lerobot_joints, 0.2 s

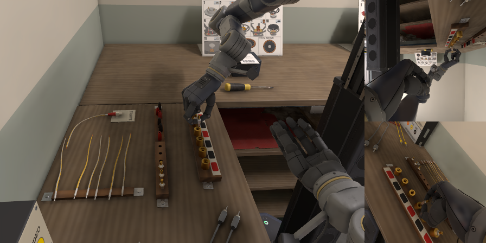R joints 71 55 -133 133 2 -64 58, 315 -88 55, 7 3 -100, 89 45 8, 2, tips 18 34 106, 19 56 108, 7 45 63, -10 43 56, -22 42 51. L joints -44 -55 52 113 129 -95 112, 210 148 193, 34 -82 46, 48 57 66, 0, tips 15 -42 123, 21 -51 125, 4 -49 124, -12 -51 122, -27 -53 109. Torso joints 632. Base. Camera 466 542 493, -14 -82 -56, -99 15 3
{"right_j1.pos": 71.0, "right_j2.pos": 54.9, "right_j3.pos": -133.1, "right_j4.pos": 133.3, "right_j5.pos": 2.3, "right_j6.pos": -64.3, "right_j7.pos": 58.4, "right_grip.pos": 2, "right_thumb_x.pos": 17.7, "right_thumb_y.pos": 34.0, "right_thumb_z.pos": 106.1, "right_index_x.pos": 19.1, "right_index_y.pos": 56.3, "right_index_z.pos": 108.1, "right_middle_x.pos": 6.7, "right_middle_y.pos": 44.8, "right_middle_z.pos": 62.6, "right_ring_x.pos": -10.2, "right_ring_y.pos": 42.7, "right_ring_z.pos": 55.7, "right_little_x.pos": -21.8, "right_little_y.pos": 41.6, "right_little_z.pos": 50.6, "left_j1.pos": -44.0, "left_j2.pos": -55.0, "left_j3.pos": 51.8, "left_j4.pos": 113.1, "left_j5.pos": 128.6, "left_j6.pos": -94.8, "left_j7.pos": 111.8, "left_grip.pos": 0, "left_thumb_x.pos": 14.7, "left_thumb_y.pos": -41.5, "left_thumb_z.pos": 123.3, "left_index_x.pos": 21.1, "left_index_y.pos": -51.4, "left_index_z.pos": 125.3, "left_middle_x.pos": 4.5, "left_middle_y.pos": -49.4, "left_middle_z.pos": 124.5, "left_ring_x.pos": -12.3, "left_ring_y.pos": -51.1, "left_ring_z.pos": 121.7, "left_little_x.pos": -27.4, "left_little_y.pos": -52.9, "left_little_z.pos": 109.4, "t1.pos": 632.0, "forward.pos": 0.0, "left.pos": 0.0, "turn_left.pos": 0.0}

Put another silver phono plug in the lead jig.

{"right_j1.pos": 71.1, "right_j2.pos": 54.5, "right_j3.pos": -133.5, "right_j4.pos": 132.9, "right_j5.pos": 1.9, "right_j6.pos": -64.4, "right_j7.pos": 58.6, "right_grip.pos": 0, "right_thumb_x.pos": 18.4, "right_thumb_y.pos": 39.0, "right_thumb_z.pos": 103.6, "right_index_x.pos": 19.9, "right_index_y.pos": 50.5, "right_index_z.pos": 105.0, "right_middle_x.pos": 6.7, "right_middle_y.pos": 44.3, "right_middle_z.pos": 63.0, "right_ring_x.pos": -10.2, "right_ring_y.pos": 42.7, "right_ring_z.pos": 55.6, "right_little_x.pos": -21.4, "right_little_y.pos": 41.2, "right_little_z.pos": 51.2, "left_j1.pos": -44.0, "left_j2.pos": -55.0, "left_j3.pos": 51.7, "left_j4.pos": 113.1, "left_j5.pos": 128.6, "left_j6.pos": -94.8, "left_j7.pos": 111.8, "left_grip.pos": 0, "left_thumb_x.pos": 15.4, "left_thumb_y.pos": -43.4, "left_thumb_z.pos": 122.8, "left_index_x.pos": 21.4, "left_index_y.pos": -48.8, "left_index_z.pos": 124.8, "left_middle_x.pos": 4.5, "left_middle_y.pos": -49.2, "left_middle_z.pos": 124.4, "left_ring_x.pos": -12.3, "left_ring_y.pos": -51.3, "left_ring_z.pos": 121.7, "left_little_x.pos": -27.1, "left_little_y.pos": -53.0, "left_little_z.pos": 109.3, "t1.pos": 632.0, "forward.pos": 0.1, "left.pos": 0.0, "turn_left.pos": 0.0}
